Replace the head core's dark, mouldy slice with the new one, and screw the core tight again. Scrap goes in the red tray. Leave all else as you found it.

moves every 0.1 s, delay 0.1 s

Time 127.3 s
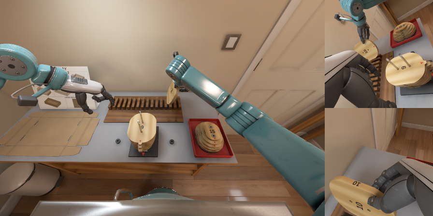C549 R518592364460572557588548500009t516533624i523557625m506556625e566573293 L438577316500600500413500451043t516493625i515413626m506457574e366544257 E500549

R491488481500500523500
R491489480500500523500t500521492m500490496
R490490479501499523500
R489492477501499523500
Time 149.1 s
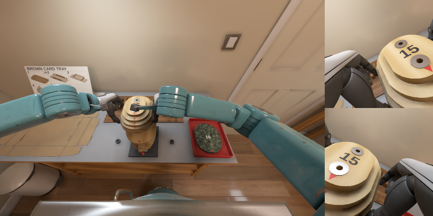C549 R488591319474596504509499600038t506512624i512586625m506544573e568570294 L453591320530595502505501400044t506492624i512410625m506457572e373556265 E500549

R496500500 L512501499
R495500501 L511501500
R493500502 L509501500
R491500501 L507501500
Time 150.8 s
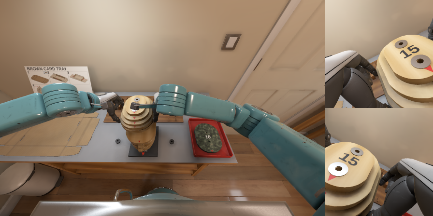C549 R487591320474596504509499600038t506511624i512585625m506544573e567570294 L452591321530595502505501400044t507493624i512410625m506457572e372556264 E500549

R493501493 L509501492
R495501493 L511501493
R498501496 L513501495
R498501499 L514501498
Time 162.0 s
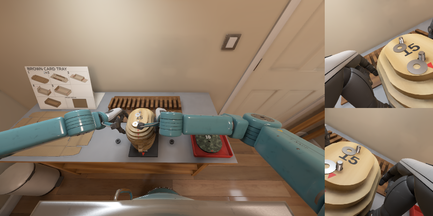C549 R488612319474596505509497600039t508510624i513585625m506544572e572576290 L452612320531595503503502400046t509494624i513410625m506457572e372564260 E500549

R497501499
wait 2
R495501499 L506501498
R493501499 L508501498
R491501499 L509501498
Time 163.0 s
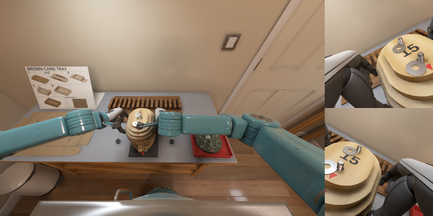C548 R488612319474597505509497600039t506510624i513585625m507544572e571576290 L453612320530595503504502400046t507495624i512410625m506457572e373564261 E500549

hold
R491498499 L509499498
R491495499 L509496498
R491492499 L509493498
R491490499 L509490498
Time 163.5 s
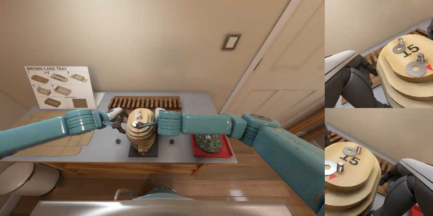C549 R488611319475597504510498600039t506510624i513585625m506544572e571576290 L453612319530595503504502400046t507495624i512410625m506457572e373564260 E500549

R491491499 L509491498
R491495499 L509496498
R491500499 L509501498
R491504498 L509505498
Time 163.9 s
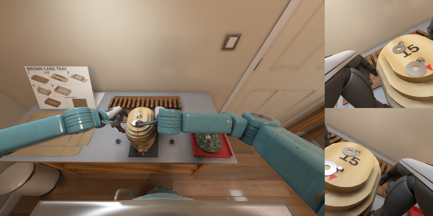C549 R488610319475597505510498600039t506510624i513585625m507544572e570575290 L453610320530595503504502400046t507494624i512410625m506457572e373564261 E500549

R491506498 L509506498
R491505499e497500500 L509505498
R492502499 L508502498
R493501499 L507502499
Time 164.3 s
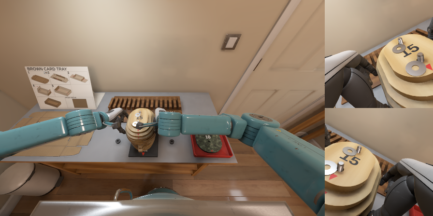C548 R488612319474597505510497599039t506510624i512585625m506544572e571576290 L453613320530595503504502400046t507494624i512410625m506457572e373565261 E500549

R495501499 L505502499
R496501499 L504501498
R497501499 L503501498
R498501499 L502501499
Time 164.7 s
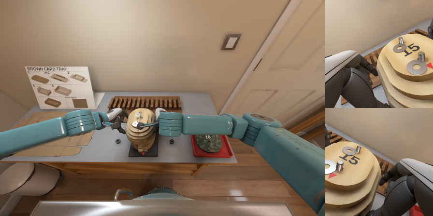C549 R488612319474596505509498600039t507510624i513585625m507544572e572576290 L452613320531595503503502400046t509494624i513410625m506457572e372564260 E500549

R498501499
hold
hold
R506498499500497500500 L497501499500506501500t505493501i502508501
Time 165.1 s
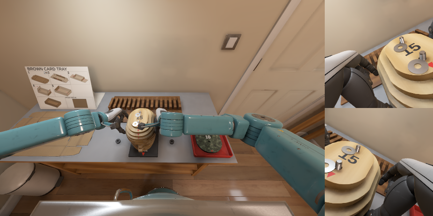C549 R489612319473596505508497600039t508510624i514585625m507544572e572576290 L452613320531595503503502400046t510495624i513410625m506457572e372564259 E500549

R514494499501494499500t507499500i502500500m500500501 L490502499501511503500t505486500i502516500m500500498
R520485500501489498500t504497500i501502500m500500502 L483502499502516505500t504479499i503522499m500500497
R519475500502483496500i500503500 L477502500503519506500t501505500i500495500m500500503
R509464501502477494500e521467508 L474506500503523507500
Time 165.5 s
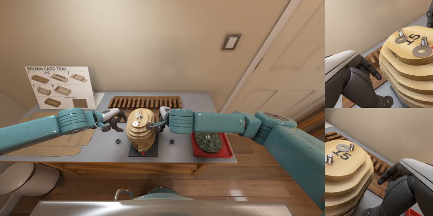C549 R496606318476597502492496600042t515508624i515586625m506544574e582571289 L445614319525597499481504402024t515480624i516426625m506457571e368558255 E500549

R500465501502479495500e510469510 L479507499503521506500
R497480500501488497500t500499500 L489504499
R499495500 L497501500500503501500
hold
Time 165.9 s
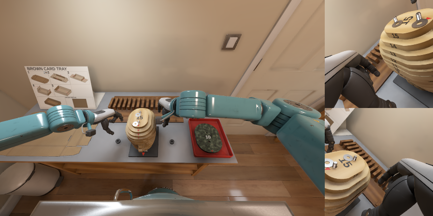C549 R496597318481598500472495596043t515507624i515586625m506544574e585562292 L440615319520598498463505407043t515493625i515414626m506457575e366554252 E500549

hold
R499496500500498499500 L497501500500502501500
R497490499500493498500 L494504499501506502500
R489479497501484496500 L490511496502515505500
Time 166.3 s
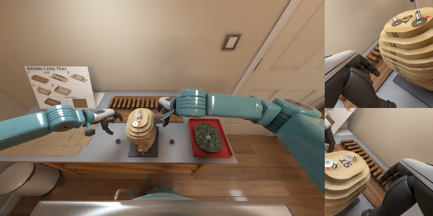C549 R495595318482598499468495595043t515507624i515586625m506544574e585561292 L438616319518598497459505409043t515493625i515414626m506457575e366554251 E500549

R480472495503475494500 L486518494503524508500
R468475493503471493500 L485526493504529509500
R459485490503471493500 L488531492504529508500
R456494488502474494500 L492534493503523507500
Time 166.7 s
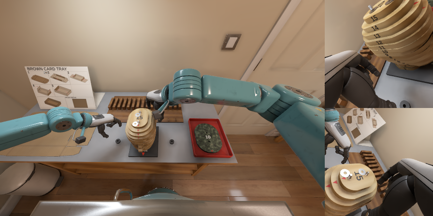C549 R486586316491600498438496579043t515507624i515586625m506544574e579554296 L433625317507600498432503427043t515493625i515414626m506457575e366553251 E500549

R459499488502477495500e464490509 L494534495502517506500
R465501490502481496500e469491506 L497530496502510503500
R473501492502486497500 L498525498501504501500
R484501495501492499500 L500515499
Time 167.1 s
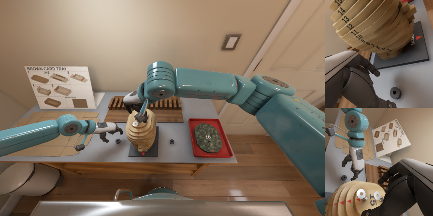C549 R468586311500600500416500554043t515507624i515586625m506544574e562549301 L431639315501600500418500443043t515493625i515414626m506457575e368559254 E500549

hold
hold
R501500500500500500500
hold
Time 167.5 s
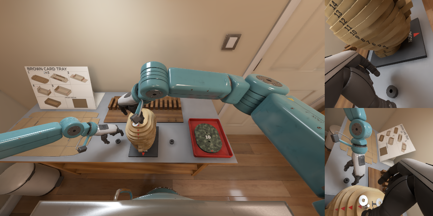C549 R467586310500600500414500551043t515507624i515586625m506544574e560549301 L431641314500600500418500443043t515493625i515414626m506457575e368559254 E500549

hold
Rt500498500i500503500
Rt500492501i500509501
Rt500486500i500515500
Rt500485498i500515498
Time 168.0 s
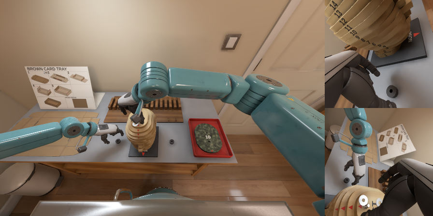C549 R467586310500600500414500551057t515498625i515597626m506544574e560549301 L431640315500600500418500443043t515493625i515414626m506457575e368559254 E500549

Rt500489498
hold
hold
hold
R500505500t500507501i500498501
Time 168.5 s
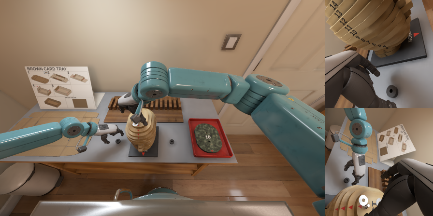C549 R467586310500600500414500551072t515488623i515606624m506544574e561549301 L431640315500600500418500443043t515493625i515414626m506457575e368559254 E500549

R500510500t500513502i500492502
R500512500t500514500i500489501
R500511500t500512495i500488500
R500507500t500511489i500489493
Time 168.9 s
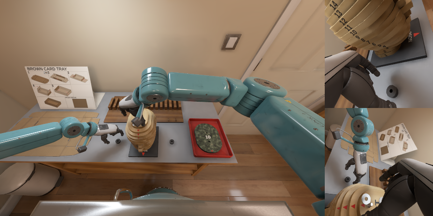C549 R467590310500600500414500551053t515502624i515595625m506544574e561551301 L431640315500600500418500443043t515493625i515414626m506457575e368559254 E500549

Rt501512484i500488486
Rt501510487i501488484
Rt501509492i502490489
Rt500503497i501492495
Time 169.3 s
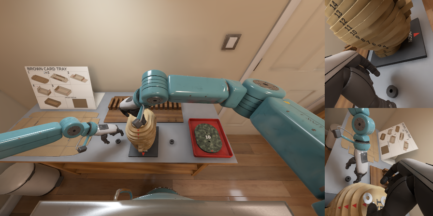C549 R467591311500600500414500551028t516518607i516577609m506544574e561552301 L431640315500600500418500443043t515493625i515414626m506457575e368559254 E500549

Rt500504499i500498499
Rt500501500i500499500
Rt500507498i501494498m500500498
Rt500501500i500498500m499500500
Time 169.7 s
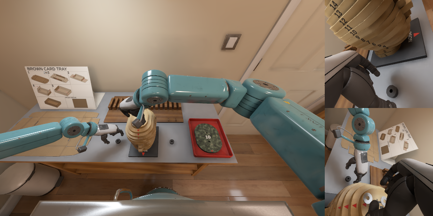C549 R467591310500600500414500551022t516521606i517572607m506544574e561552301 L431640315500600500418500443043t515493625i515414626m506457575e368559254 E500549

Rt500503499i500496499m500500499
Rt501499501i500502501m500500501
Ri500501501
R500504500t500499501
R500509501501500501500
R500513501
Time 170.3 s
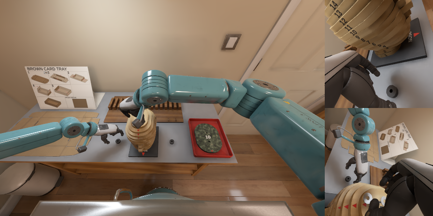C549 R467592311500600500414500551020t517523607i517571608m506544574e561553300 L431640315500600500418500443043t515493625i515414626m506457575e368559254 E500549

R500515501
R500515500
R501513500
R500508500500500501500
